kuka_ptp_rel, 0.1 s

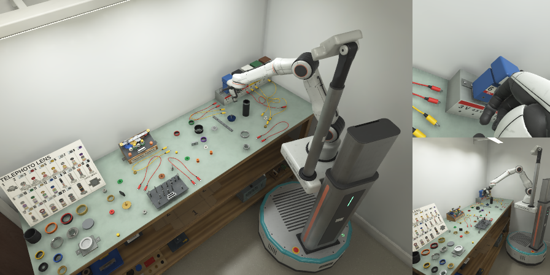R joints -38 26 100 -69 44 72, 652 315 945, 9 -11 -99, 99 -9 10, 6, tips 25 47 154, 25 88 157, 9 62 105, -14 57 94, -30 55 84. Torso joints 513. Base. Camera -757 816 2110, 68 -14 -72, -26 -96 -7

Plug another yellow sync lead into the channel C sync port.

PTP_REL {A1 -0.95, A2 3.18, A3 -1.95, A4 -0.91, A5 -0.51, A6 -1.40}
GRIP(6.2)
